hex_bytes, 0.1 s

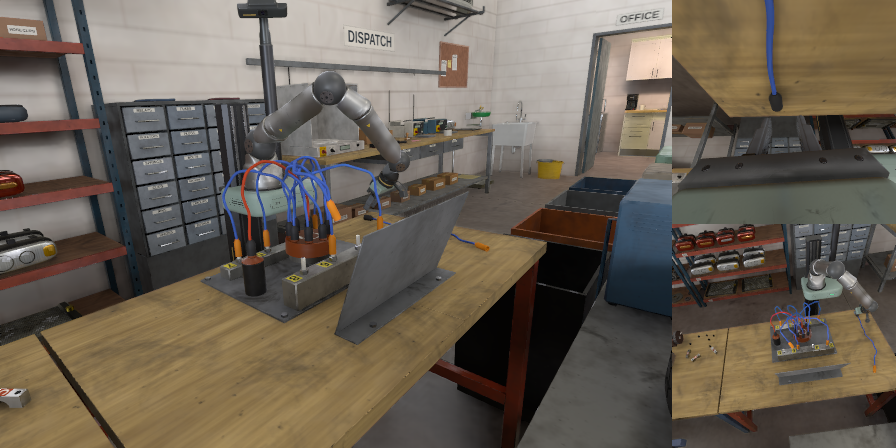R 116 376 1485, -45 80 40, -63 4 -78, 35. Base. Camera 444, -1 29 96, 100 5 0

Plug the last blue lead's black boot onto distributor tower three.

8117E48217FB7F2812AE5800800800
